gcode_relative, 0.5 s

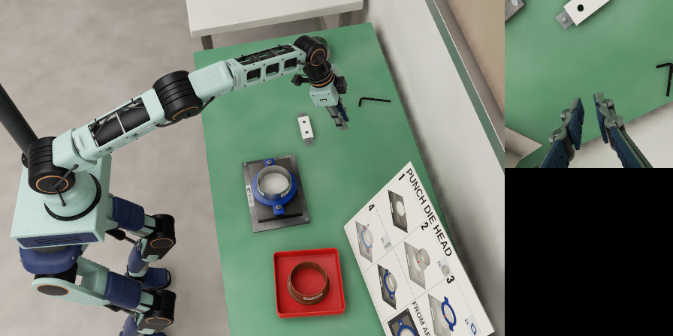R 761 195 122, 32 -8 -94, 24 97 0, 19. Base. Camera 561 -768 1446, -4 53 -85, 100 -5 -8

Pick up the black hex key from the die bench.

M100 (base) 19.8 29.8 0.0
